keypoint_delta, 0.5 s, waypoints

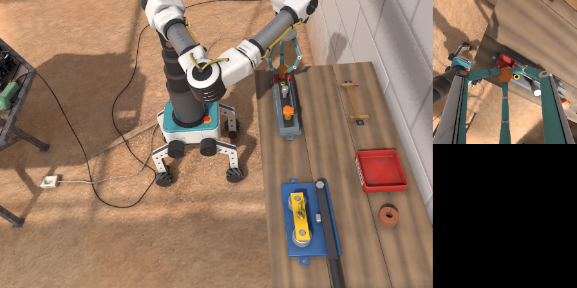R 138 918 1008, 0 100 1, -2 1 -100, 28, tips 0 -19 199, 18 10 198, -19 12 199. Base. Camera 1865, -9 80 60, 99 11 0

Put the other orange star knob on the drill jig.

R502501497550499463449499537t499527490i454482476m547476475 B500500500
